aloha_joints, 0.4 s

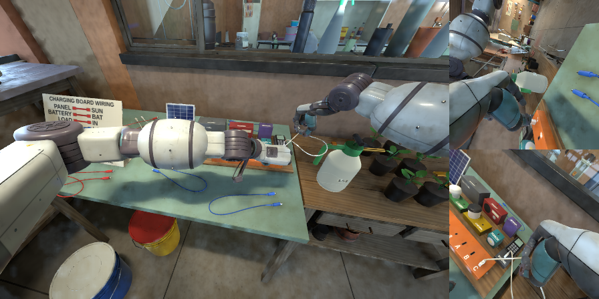R joints 111 52 -80 97 66 -60 31, 846 -230 165, 0 0 -100, 95 30 0, 0, tips 24 48 134, 28 64 136, 9 56 80. L joints 106 35 -92 113 36 -29 -1, 717 -130 115, 64 -22 -73, 8 97 -22, 11, tips 21 -36 153, 23 -80 155, 9 -54 93. Torso joints 395. Base. Camera 233 12 573, 75 10 -66, 14 -99 0
[1.851, 0.611, -1.608, 1.967, 0.629, -0.505, -0.025, 0.09, 0.021, -0.036, 0.153, 0.023, -0.080, 0.155, 0.009, -0.054, 0.093, 1.935, 0.904, -1.403, 1.685, 1.155, -1.053, 0.542, 0.00, 0.024, 0.048, 0.134, 0.028, 0.064, 0.136, 0.009, 0.056, 0.080, 0.395, 0.000, 0.000, 0.000]

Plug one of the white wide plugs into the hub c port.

[1.852, 0.613, -1.609, 1.972, 0.630, -0.507, -0.024, 0.09, 0.021, -0.036, 0.153, 0.023, -0.080, 0.155, 0.009, -0.054, 0.093, 1.931, 0.907, -1.399, 1.670, 1.159, -1.044, 0.524, 0.00, 0.024, 0.053, 0.132, 0.029, 0.059, 0.133, 0.009, 0.055, 0.080, 0.395, 0.000, 0.000, 0.000]
